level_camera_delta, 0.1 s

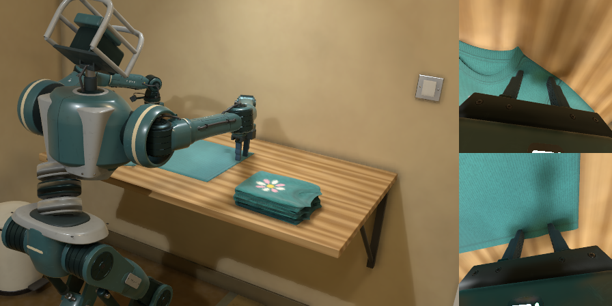R 99 729 1946, 0 100 1, 50 -1 87, 49. L -279 730 2162, 0 100 1, 49 0 87, 49. Base. Camera 1544, 2 35 94, 100 -7 0

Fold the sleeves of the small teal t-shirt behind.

R500504500500500500500 L500505500500500500499 B500500500
